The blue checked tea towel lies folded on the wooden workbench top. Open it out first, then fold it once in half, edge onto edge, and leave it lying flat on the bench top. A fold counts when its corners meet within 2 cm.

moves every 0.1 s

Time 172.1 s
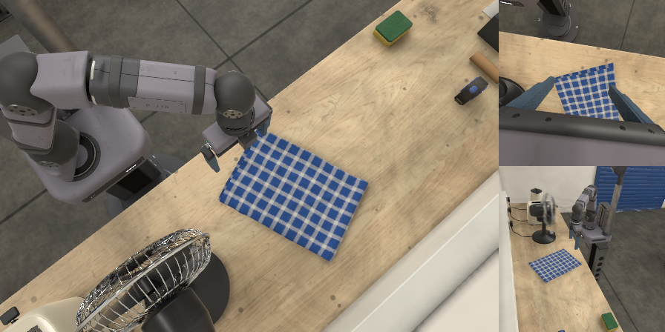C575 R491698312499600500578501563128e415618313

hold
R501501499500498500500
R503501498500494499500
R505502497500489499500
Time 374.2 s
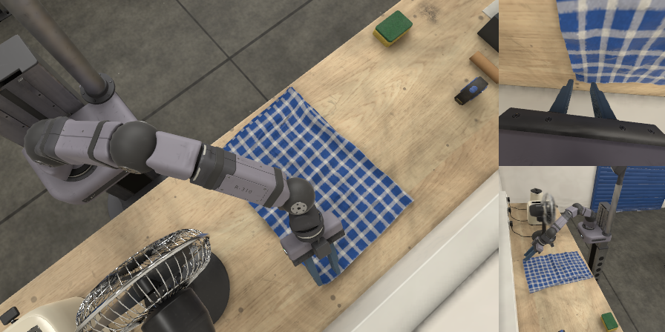C575 R543723240533577445586501551040e448647298

R500489500
R500494500
hold
R500500500
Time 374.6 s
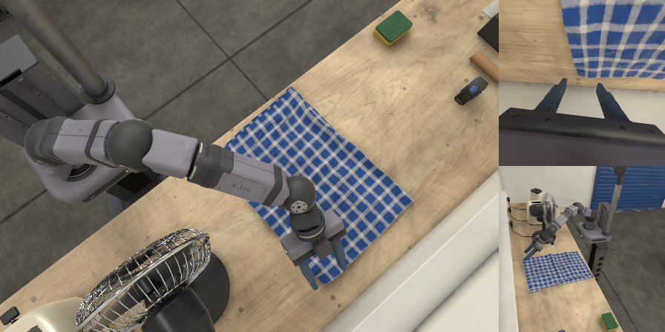C575 R543719240533577445586500551070e447646298

hold
hold
R502498510500500500482
R505495522
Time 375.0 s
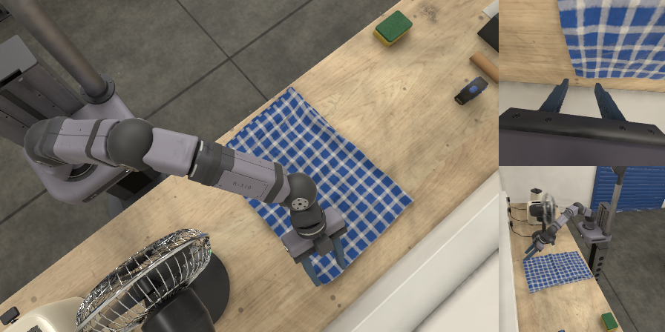C575 R543718241532577445586500551062e448646299

R508493537500499500500
R511493547500498499500
R511496553501497499500
R511499556501496499500
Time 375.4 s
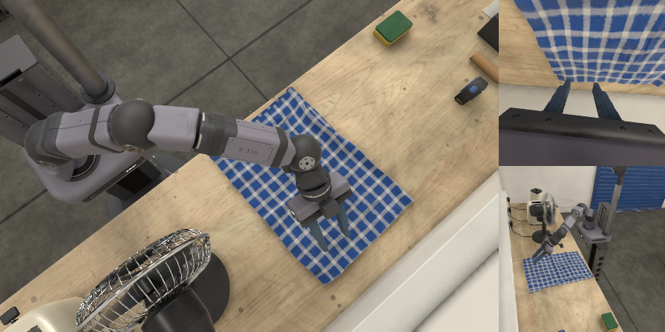C575 R548716263535577446584499554052e448645307

R511500557501495498500
R511500556501495498500
R511500556501495498500
R512501556501495498500
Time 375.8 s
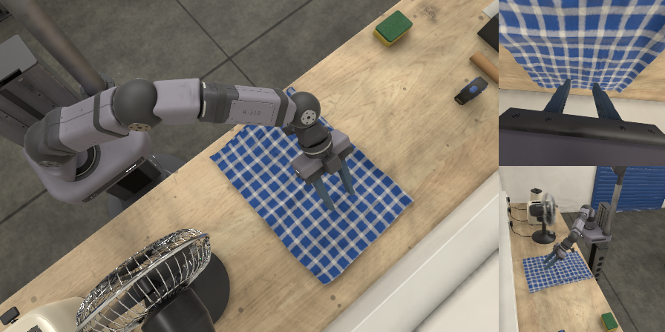C575 R553716288541576450580496560052e449645317

R512501557501495498500
R511501556501496499500
R511501555501496499500
R510502552501495498500
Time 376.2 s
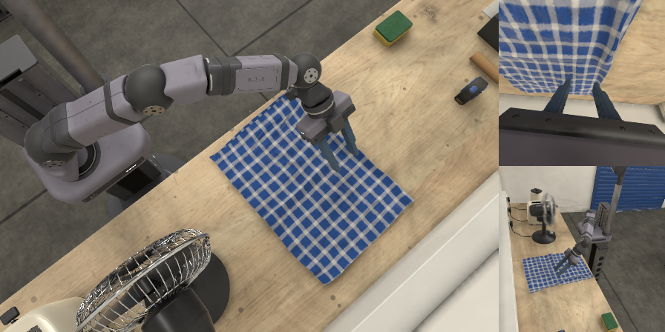C575 R558716312546576454576494565052e451651327

R508505541501496498500
R506510528
R505517515500499500500
R504521507
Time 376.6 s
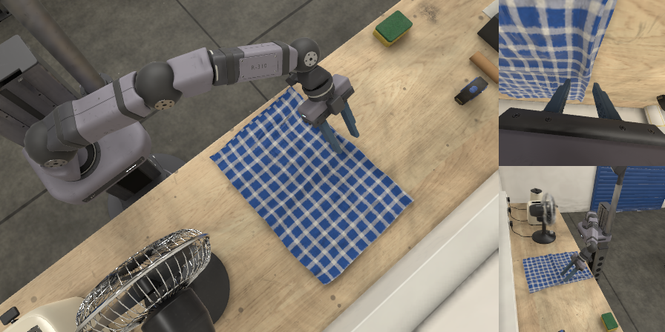C575 R560720322548575455574493567052e453658333

R503520502
R502516501
R501510501
hold
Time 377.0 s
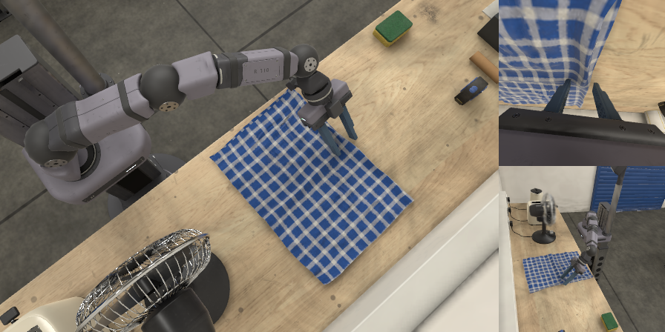C575 R561727323548575455574493567052e455662334

hold
hold
R501500500501499500491
R501500501500499500483
R502499501500500500500
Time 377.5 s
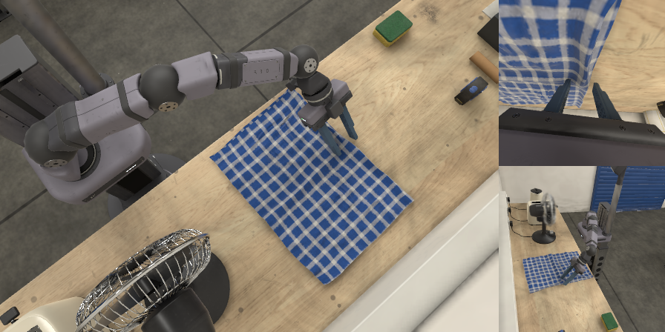C575 R562727323549575456573493568052e454661333

R502500502500500500476
R502501502
R502500502
hold
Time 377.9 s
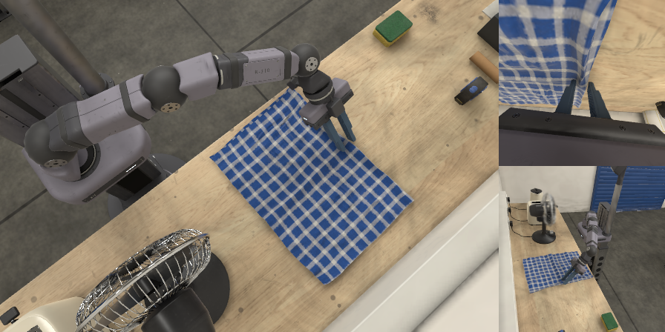C575 R562727324549575456573493568028e455664334

hold
R500500500
hold
R500500500500500500493
R501500501
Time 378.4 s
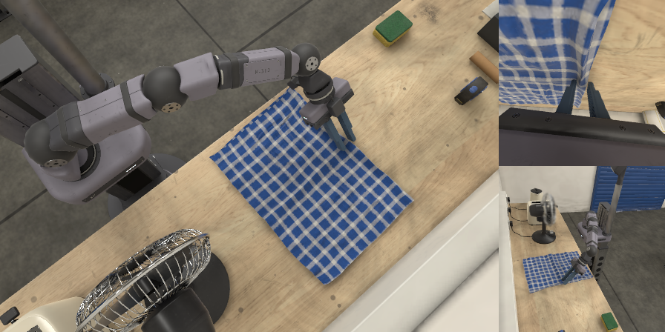C575 R563727324549575456573493568021e455664334

R502500502500500500488
R503501502
R503501502
hold
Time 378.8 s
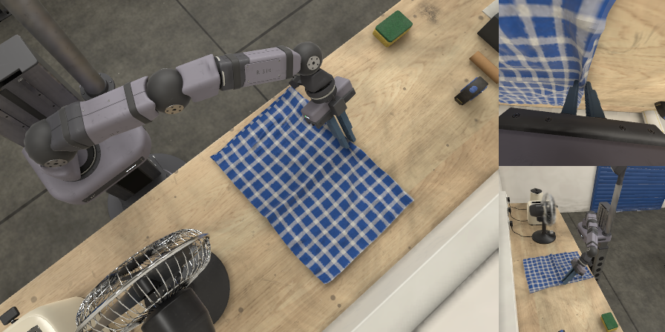C575 R564727325549575456573493568015e456667334

hold
hold
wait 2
R501500501500500500493
R502500501500500500493
